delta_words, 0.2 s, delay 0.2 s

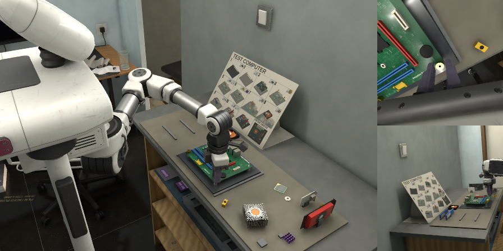R 93 769 847, 0 100 1, 19 1 -98, 21. Base. Camera 827, 0 55 84, 100 0 0

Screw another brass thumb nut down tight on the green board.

R right 0 ccw 3 close 21 B500500500
